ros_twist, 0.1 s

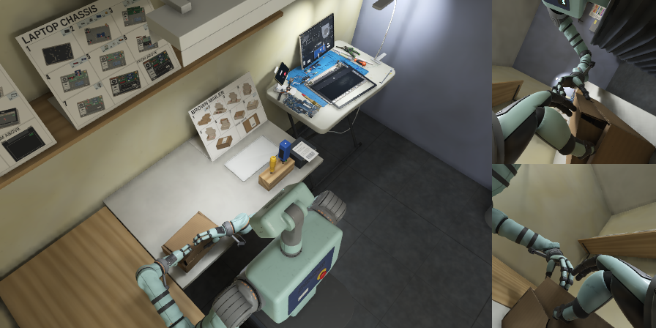R 388 111 117, 25 83 -50, 25 45 86, 58, tips 12 4 105, 17 75 105, 3 74 105. L 412 188 101, 22 -49 -84, 12 87 -47, 58, tips 13 -4 104, 18 -75 105, 4 -74 105. Base. Camera -202 456 1597, 41 -42 -81, -71 -71 1

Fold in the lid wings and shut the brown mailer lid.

right_twist: {linear: {x: -0.033, y: -0.142, z: 0.092}, angular: {x: 0.00, y: 0.00, z: 0.00}}
right_gripper: {position: 0.058}
right_thumb: {thumb_x: 0.000, thumb_y: 0.000, thumb_z: 0.000}
right_index: {index_x: 0.000, index_y: 0.000, index_z: 0.000}
right_middle: {middle_x: 0.000, middle_y: 0.000, middle_z: 0.000}
left_twist: {linear: {x: -0.017, y: -0.001, z: -0.023}, angular: {x: 0.47, y: 0.70, z: 0.23}}
left_gripper: {position: 0.058}
left_thumb: {thumb_x: 0.000, thumb_y: 0.000, thumb_z: 0.000}
left_index: {index_x: 0.000, index_y: 0.000, index_z: 0.000}
left_middle: {middle_x: 0.000, middle_y: 0.000, middle_z: 0.000}
cmd_vel: {linear: {x: 0.000, y: 0.000}, angular: {z: 0.00}}
